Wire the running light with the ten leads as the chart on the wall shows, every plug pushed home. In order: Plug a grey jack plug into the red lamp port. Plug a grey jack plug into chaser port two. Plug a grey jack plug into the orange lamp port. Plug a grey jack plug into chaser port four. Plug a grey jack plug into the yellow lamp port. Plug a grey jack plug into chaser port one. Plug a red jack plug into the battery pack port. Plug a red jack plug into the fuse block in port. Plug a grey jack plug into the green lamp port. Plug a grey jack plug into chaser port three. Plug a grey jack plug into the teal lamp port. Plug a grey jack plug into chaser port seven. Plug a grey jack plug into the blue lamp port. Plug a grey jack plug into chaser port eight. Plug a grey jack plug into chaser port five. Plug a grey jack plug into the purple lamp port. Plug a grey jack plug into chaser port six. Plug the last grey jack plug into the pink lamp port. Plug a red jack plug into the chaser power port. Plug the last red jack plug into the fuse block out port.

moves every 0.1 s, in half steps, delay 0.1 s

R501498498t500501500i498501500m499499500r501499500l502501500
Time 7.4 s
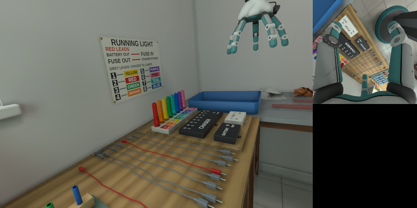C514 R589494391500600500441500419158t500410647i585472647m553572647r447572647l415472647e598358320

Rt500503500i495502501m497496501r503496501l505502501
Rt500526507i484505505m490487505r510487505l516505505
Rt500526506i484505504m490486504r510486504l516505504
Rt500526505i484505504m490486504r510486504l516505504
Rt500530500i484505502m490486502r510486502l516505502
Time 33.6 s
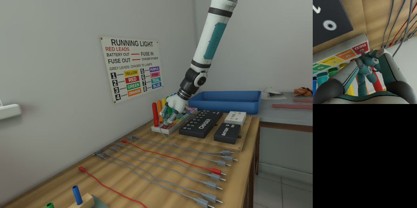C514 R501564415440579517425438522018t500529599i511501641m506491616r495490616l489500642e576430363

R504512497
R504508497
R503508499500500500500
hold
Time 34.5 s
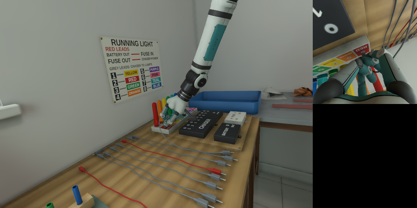C514 R502566415440578517425438522018t500529599i511502640m506491616r495490616l488501641e576431364

Ri506496500l494496500
Ri507496504l494496503
Ri502497503l498497503
Ri498498502l502499502
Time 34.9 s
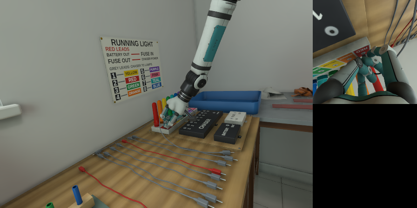C514 R502567415440579517425438522018t500529599i519497641m506491616r495490616l481496641e576431364

Ri497499502l503500502
Ri499499502l501500502
Ri501499502l499499502
Ri501499502
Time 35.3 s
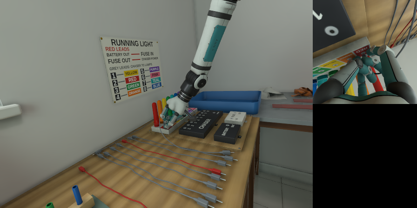C514 R502567415440579517425438522018t500529599i519494646m506491616r495490616l481494646e576431364

Rl499499501
R501498498l499499502
R499492497498502492500i501499501
R497484501494504485500i501499501l499499502
R495480502495506484500i501500501
R496482503497506485500l501500499
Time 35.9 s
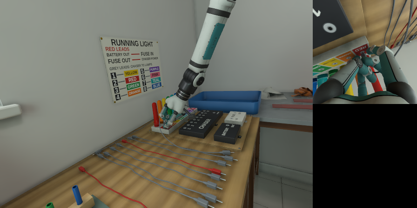C514 R501565415445582516422443524018t500528599i519493647m506491616r495490616l480493647e576430362

R496484500496506486500
R497484501496506486500i499500499
R499484502496504486500
R499486502497504489500
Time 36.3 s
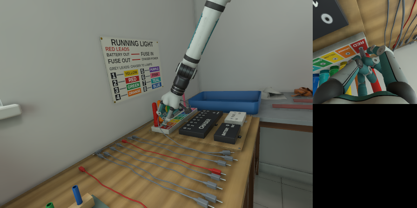C514 R500562416456588515417453530018t500529599i519494647m506491616r495490616l481494647e575428359

R499490502498504492500
hold
hold
hold
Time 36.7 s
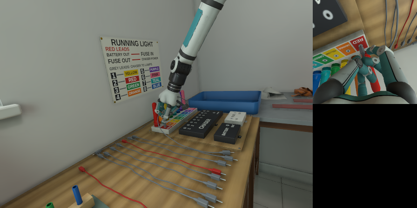C514 R500560416460591515415458532018t500529599i519494646m506491616r495490616l481494647e574428359

hold
Ri494502500l506502500
hold
Ri493502499l507503499
Ri491503497l509503497
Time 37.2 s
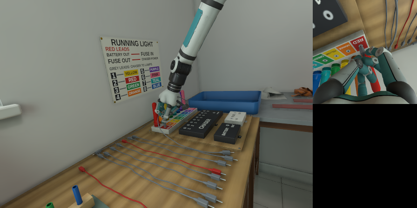C514 R500560416460591515415458532018t500529599i514495646m506491616r495490616l486495647e574428359

Ri491503496l510503496
Ri491503496l510503496
R503498499i491503496l510503495
Rl511503494
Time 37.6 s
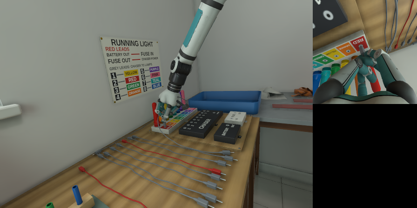C514 R500560416460591515415458532018t500529599i509498645m506491616r495490616l491498645e574428359

Ri490502496l513502493
Ri489501494l514502491
Ri487500493l515501491
Ri485499491l515500491
hold
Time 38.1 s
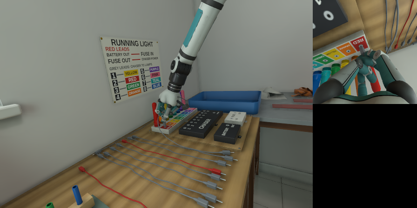C514 R500560416460591515415458532018t500529599i509498646m506491616r495490616l492498646e574428359

R504502502
R505506503
R506510501
R507516499l513503491
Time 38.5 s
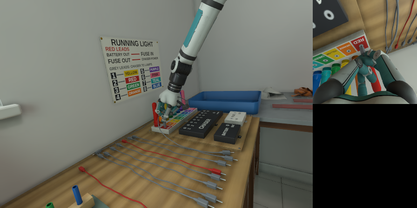C514 R500560416460590515415457532018t500528599i509499646m506491616r495490616l492499645e574428359

R508518498l514502491
R506520497l515499491
R506522497l516496490
R507522495
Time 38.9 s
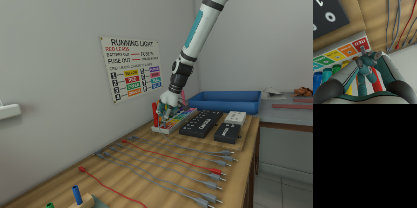C514 R501562416460590516416457532018t500529599i509503645m506491616r495490616l492502644e574429359

R509522496
R508518498
R509512496
hold
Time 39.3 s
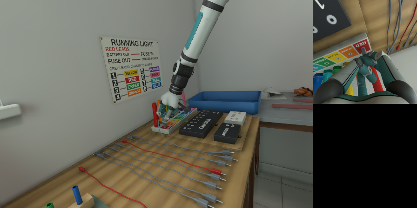C514 R501563416460590516416457532018t500529599i510504644m506491616r495490616l492501644e574429360

hold
hold
hold
R509506496
R509502496
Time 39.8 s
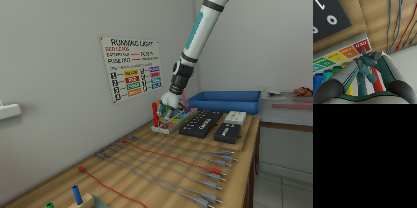C514 R502563416460590516415457532018t500529599i510504645m506491616r495490616l492501644e574429360

R506496497
R506494497l509499496
Rl510499495
Rl511499495
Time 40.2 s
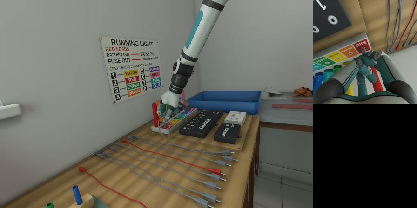C514 R502562416460590515415457532018t500529599i510502645m506491616r495490616l492498645e575428359

Rl512499494
R507498499l513499492
Ri504498500l496495500
Ri507498500l494495500
hold
R503498499i507498500l493499500
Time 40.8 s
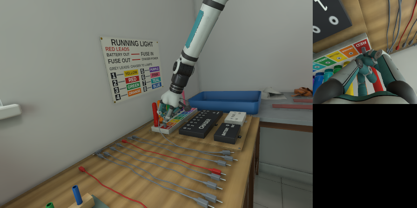C514 R502562416460591515415458532018t500529599i513500645m506491616r495490616l490494645e575428359

Ri506496500l492500500
Ri504495501l493500501
Rl495500502
Rl498500502
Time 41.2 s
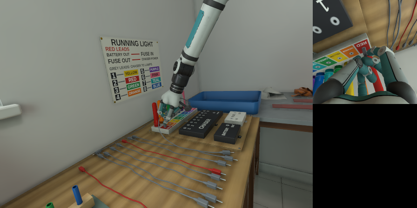C514 R502562416460591515415458532018t500529599i519495646m506491616r495490616l482494645e575428359

hold
Ri500499500
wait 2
R506488494496498498500
R512478486493496496500
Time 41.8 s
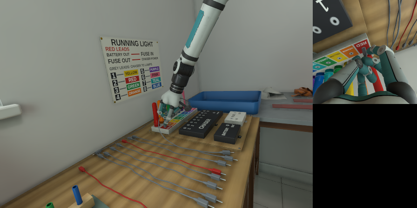C514 R503561415461591514415459532018t500529599i520494646m506491616r495490616l480494647e575427359

R528468470485490490500
R543464451478484481500
R552464437473484474500
R556470430472484469500
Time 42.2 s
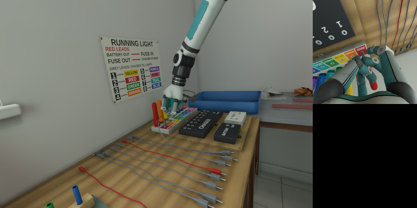C514 R511554405472596497408473528018t500529599i520494646m506491616r495490616l480494647e579422355

R556478426473484465500
R557484424478484461500
R556492421481484455500
R556498421485486453500
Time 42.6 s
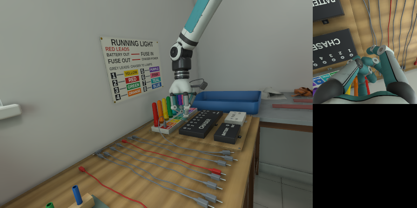C514 R522551391496598481402500521018t500529599i520494646m506491616r495490616l480494647e579420352

R556508423490488451500
R554516422496488448500
R552530426502488446500
R547542430505488448500
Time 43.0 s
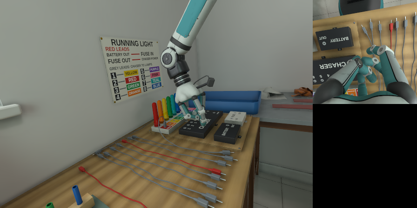C514 R535554372537590479409540511018t500528599i520494646m506491616r495490616l480494647e570423347

R541556442509488450500
R531564455512490457500
R519562474512492470500
R509550487508494481500
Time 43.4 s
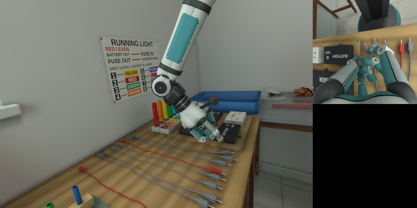C514 R543567363565576489425565509018t500529599i520494646m506491616r495490616l480494647e556436344

R506530497
R503514499502500496500
hold
hold
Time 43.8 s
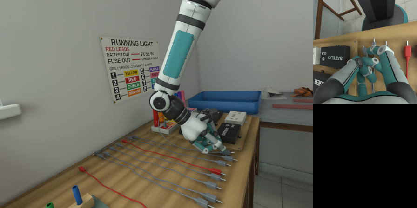C514 R543571362568573491428569509018t500529599i520494646m506491616r495490616l480494647e553441344

R503498499
hold
hold
hold
R506506501
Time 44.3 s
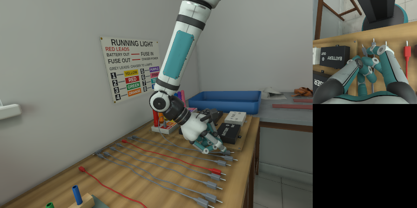C514 R543571362568573491428569509018t500529599i520494646m506491616r495490616l480494647e553441344

R511514501
R513520500499500502500
R514522499
R512516500
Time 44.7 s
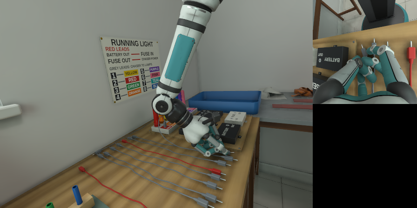C514 R545575362568573491428568509018t500529599i519493646m506491616r495490616l480494647e552442345

R507508499i501503501
Ri501501501
Ri501502502
R502500501i502502502
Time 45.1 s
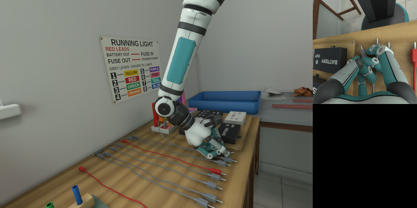C514 R546576362568573491428568509018t500529599i519493646m506491616r495490616l481494647e552443345

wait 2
Ri501503499
hold
Ri502503498
R503498499i501503498
hold
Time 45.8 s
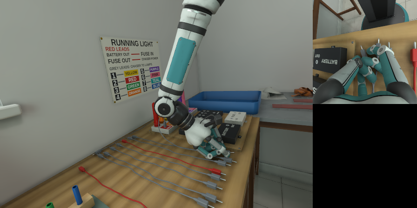C514 R546576362568573491428568509018t500529599i520494646m506491616r495490616l481494647e552443346

R502498501i500501499
Ri499499501
Ri498497502
Ri499498502
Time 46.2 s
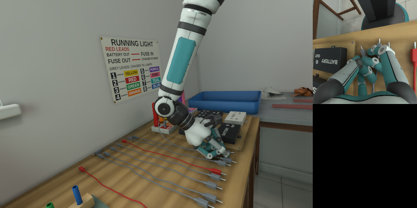C514 R546576362568573491427568509018t500529599i520494646m506491616r495490616l481494647e552443345

hold
Ri494502500l507502500
Ri486505492l513504493
Ri486505492l514504492
Ri487505492l513505492
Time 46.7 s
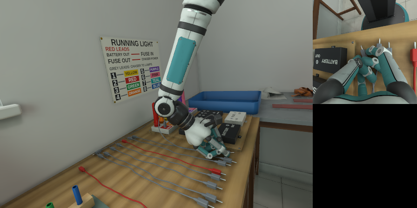C514 R546576362568573491428568509018t500528599i514495646m506491616r495490616l486495646e552443345

Ri487503491l513503491
Rl514502491
hold
Rl513500492
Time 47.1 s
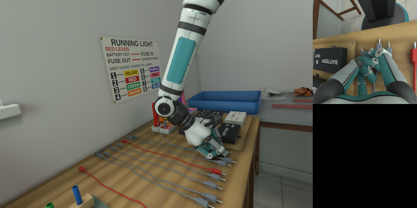C514 R546576362568573491428568509018t500529599i511498643m506491616r495490616l489499642e552443345

Ri487501492
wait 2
R505486503
R506470510499502502500
R498448529493500508500
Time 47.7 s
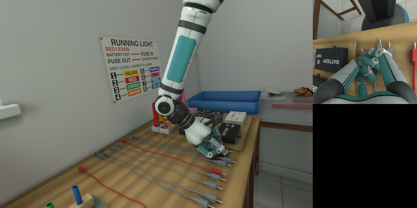C514 R546573363567573490427568509018t500529599i511498643m506491616r495490616l489498642e553441346

R487432545487496516500
R463432548477492530500
R439440544470488543500
R423450540470484547500
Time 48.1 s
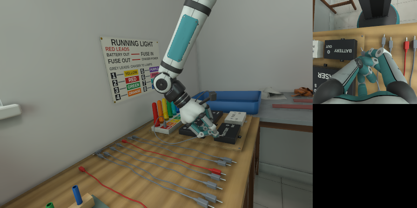C514 R540562371555582483417555498018t500529599i511498643m506491616r495490616l489498642e561433348

R416456536474482547500
R414462533478480549500
R411464534483478552500
R415468538487476552500
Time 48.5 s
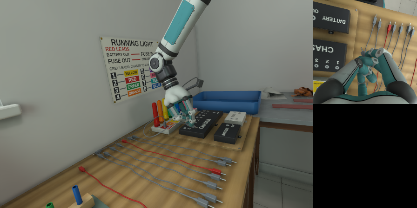C514 R520553378526592472405521478018t500529599i511498643m506491616r495490616l489498642e567429351

R421472544489474553500
R438476555492470557500
R464482567494466561500
R504492575500466559500
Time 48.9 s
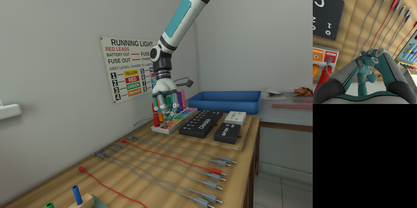C514 R504548389495594468412480458018t500529599i511498643m506491616r495490616l489498642e570429355

R542504578503468554500
R573516574503474545500
R589524567503480536500
R593532555504486527500
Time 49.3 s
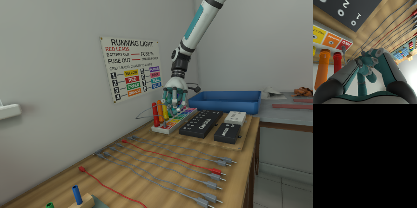C514 R513549405468588464435453440018t500529599i511498643m506491616r495490616l489498642e579428364

R587540545502490517500
R564544528
R541540513502498501500
R519528503
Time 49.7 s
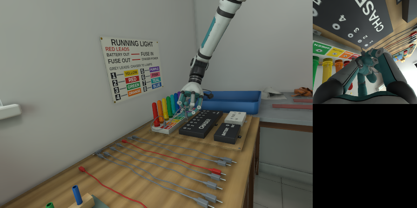C514 R528558413461584463444447436018t500529599i511498643m506491616r495490616l489498642e587432373

R507514499
hold
hold
hold
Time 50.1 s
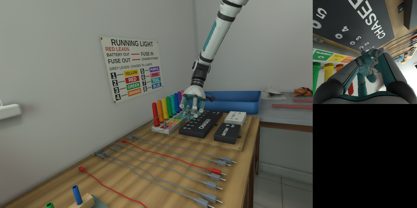C514 R530561414462585464444447436018t500529599i511498643m506491616r495490616l489498642e588434375

hold
hold
R501498498
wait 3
R501498498
R499498497
hold
